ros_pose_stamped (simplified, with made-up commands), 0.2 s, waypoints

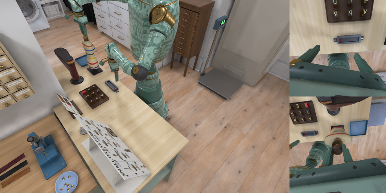R 441 -224 1159, 0 0 -100, 44 -90 0, 28. L 327 102 960, 6 0 -100, 2 -100 0, 110. Base. Camera 480 1032 1722, -26 -62 -74, -92 39 0
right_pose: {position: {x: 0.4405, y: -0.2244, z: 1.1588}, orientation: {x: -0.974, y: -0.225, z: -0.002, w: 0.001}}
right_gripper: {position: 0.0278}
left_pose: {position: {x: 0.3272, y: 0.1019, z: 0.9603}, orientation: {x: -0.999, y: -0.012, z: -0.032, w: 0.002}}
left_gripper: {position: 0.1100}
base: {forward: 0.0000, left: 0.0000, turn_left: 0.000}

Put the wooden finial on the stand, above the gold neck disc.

right_pose: {position: {x: 0.4402, y: -0.2250, z: 1.1566}, orientation: {x: -0.978, y: 0.208, z: -0.002, w: 0.000}}
right_gripper: {position: 0.0000}
left_pose: {position: {x: 0.3275, y: 0.1011, z: 0.9604}, orientation: {x: -0.999, y: -0.012, z: -0.031, w: 0.002}}
base: {forward: 0.0000, left: -0.0004, turn_left: -0.001}
